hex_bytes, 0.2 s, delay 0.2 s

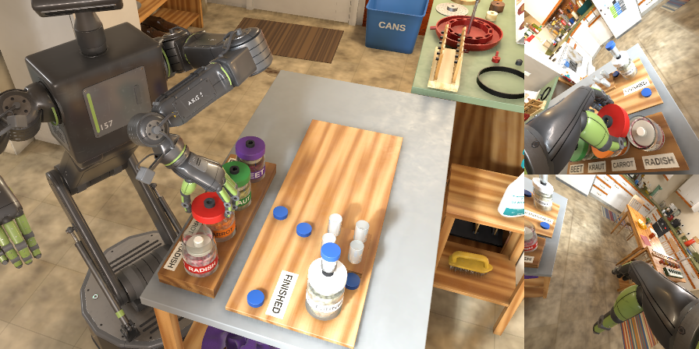R -446 710 609, 0 100 0, 65 0 -76, 96, tips 15 -12 123, 21 106 124, 4 106 125, -13 107 122, -28 104 102. L -118 791 751, 1 100 0, -99 1 11, 71, tips 15 -4 125, 21 -88 126, 4 -92 125, -12 -90 122, -27 -87 109. Base. Camera 991, 0 68 74, 100 0 0

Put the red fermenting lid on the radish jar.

8048058028008008000008008008008008008008008008008008008008008008008418428BE7E88077B66AD8027FC7F4800800800800800800800800800800800800800800800
